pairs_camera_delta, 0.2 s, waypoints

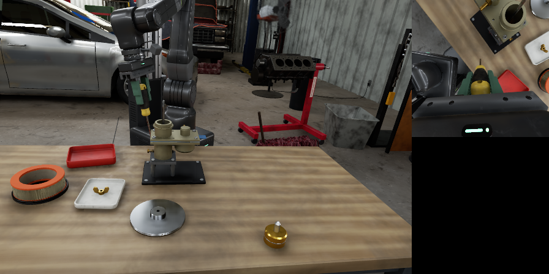R -195 -120 886, 13 92 36, -41 38 -83, 32. Base. Camera 439, 7 -92 -39

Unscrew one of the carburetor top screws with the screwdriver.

position x=+23 y=-41 z=-28 rotation rx=+2.8 ry=+45.5 rz=+23.7 grip=-10 | base forward=+0 left=+0 turn_left=+0.0
